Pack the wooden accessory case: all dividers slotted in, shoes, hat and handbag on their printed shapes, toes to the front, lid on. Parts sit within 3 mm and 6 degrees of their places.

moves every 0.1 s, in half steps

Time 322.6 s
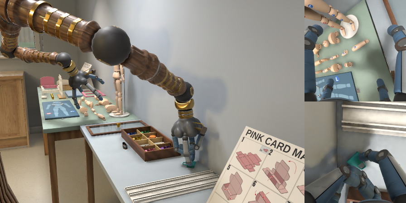C512 R541617521513599496405514529000t500535615i525500677m500492640r476500677e472502451 L404579683538578549570510430195t500610679i610500679m500390679r390500679e282511689

R498502499500500500500t500499506
hold
hold
R497498498
R497492498
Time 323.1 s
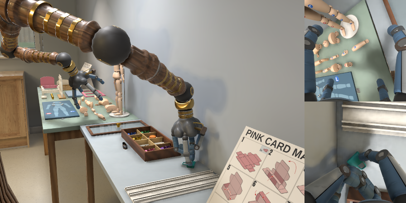C512 R541617521513599496405514529000t500534614i525500678m500492639r476500677e472502451 L404579683538578549570510430195t500610679i610500679m500390679r390500679e282511689

R495484497502508501500
R488478497502520501500
R476480497502536501500e500492496
R465484495502552501500
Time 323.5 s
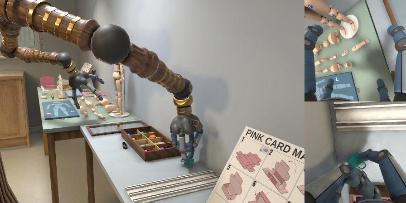C512 R538614521512599495411513544000t500534614i526500678m500492640r476500677e472501448 L404579683538578550570510430195t500610679i610500679m500390679r390500679e282511689

R457490493501566503500
R452496494501574503500
R451500496499574502500e492520498
R452504494497572501500e493520500
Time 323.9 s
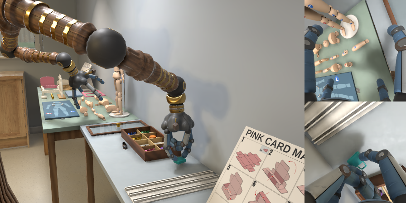C512 R528612520507599490446512583000t500534614i526500678m500492640r476500677e469504445 L404579683538578550570510430195t500610679i610500679m500390679r390500679e282511689

R462508493497560501500
R470512496497546501500
R480516498497528501500
R491514499498514499500
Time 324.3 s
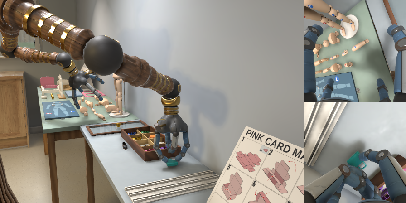C512 R521615519503599487477513596000t500534614i526500678m500492639r477500677e467509445 L404579683538578550570510430195t500610679i610500679m500390679r390500679e282511689

R497510498
R497506498
hold
R498500499
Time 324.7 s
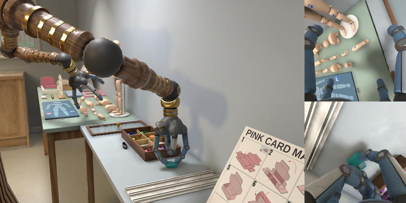C512 R521617519503599486481514597000t500534614i526500678m500492639r477500677e467510446 L404579683538578550570510430195t500610679i610500679m500390679r390500679e282511689

hold
hold
Rt500500508i504500500r493500500
Ri506500499
Rt500500507i508500499r493500499
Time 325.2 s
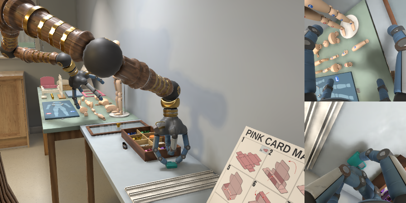C512 R521617519503599486481514597000t500535615i529500677m500492639r472500676e467510446 L404579683538578550570510430195t500610679i610500679m500390679r390500679e282511689

Ri503500501r496500501
Rt500499506i498500502r500500502
Rt500499505r503500501
Ri496500501r503500502
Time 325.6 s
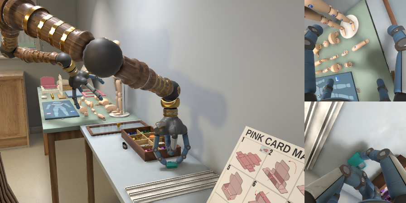C512 R521617519503599486481514597000t500535615i530500679m500493640r471500678e467510446 L404579683538578550570510430195t500610679i610500679m500390679r390500679e282511689

Rt500499506r502500501
Rt500499507
Rt500500507
hold
hold
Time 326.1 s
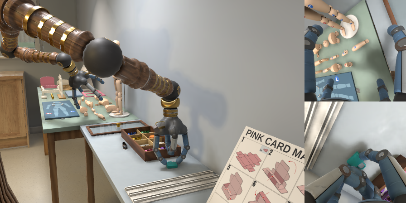C512 R521617519503599486481514597000t500535615i527500679m500492639r472500679e467510446 L404579683538578550570510430195t500610679i610500679m500390679r390500679e282511689

R498496499
R498492499t500499506
R498484499t500499505
R498474499
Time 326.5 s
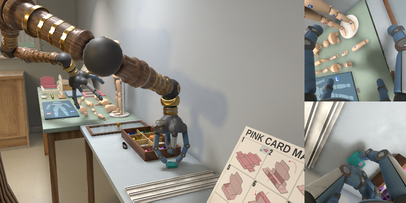C512 R521615519503599486481514597000t500535614i527500679m500492639r472500679e467509445 L404579683538578550570510430195t500610679i610500679m500390679r390500679e282511689

R499466502503500502500t500499506
R497462505506500501500t500499507e503482488
R497468505511498502500
R497478505514498504500t500500507
